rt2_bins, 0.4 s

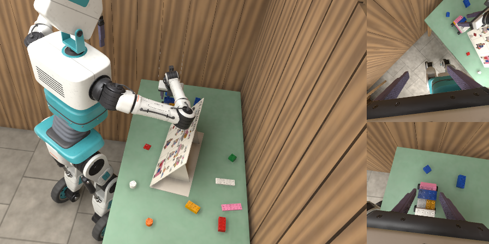R 521 -184 845, 33 23 -92, 56 -83 -1, 77. L 273 137 1195, 0 0 -100, 0 -100 0, 128. Base. Camera -621 -1004 2182, 58 36 -74, 62 -78 11

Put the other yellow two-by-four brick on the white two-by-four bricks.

0 109 103 196 123 134 92 102 128 128 128 128 128 128 0 128 128 128
